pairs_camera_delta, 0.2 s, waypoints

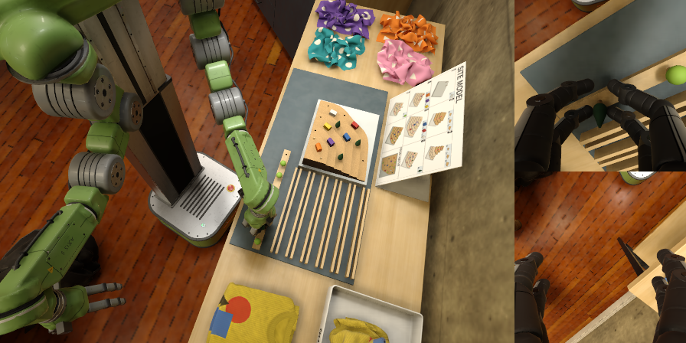R -405 328 732, -2 43 90, 91 -37 19, 126, tips 18 -74 147, 18 74 147, -18 74 147, -18 -74 147. L 6 170 1007, -2 43 90, 74 -60 30, 14, tips 19 15 147, 18 -15 146, -18 -16 147, -18 16 147. Base. Camera 1028, 1 -43 -90

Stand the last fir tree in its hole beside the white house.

R: position x=+0 y=-1 z=+0 | L: position x=+0 y=-4 z=-6 rotation rx=+0.2 ry=+0.5 rz=-0.2 grip=+1 thumb thumb_x=+0 thumb_y=+0 thumb_z=+0 index index_x=+0 index_y=+0 index_z=+0 middle middle_x=+0 middle_y=+1 middle_z=+0 ring ring_x=+0 ring_y=-1 ring_z=+0 | base forward=+0 left=+0 turn_left=+0.0
